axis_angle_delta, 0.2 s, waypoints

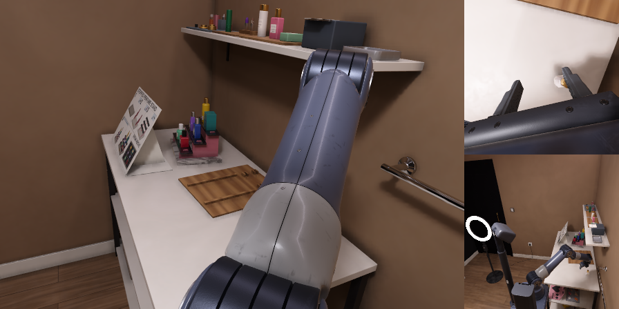R 521 -444 122, 37 11 -92, 53 -84 11, 70. Base. Camera -86 113 605, 80 -45 -40, -46 -88 7

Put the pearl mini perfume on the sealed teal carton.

position: -1.0 -4.8 -2.0; rotation: 0.48 0.03 -0.88 9.7
base: 0.0 0.0 0.0
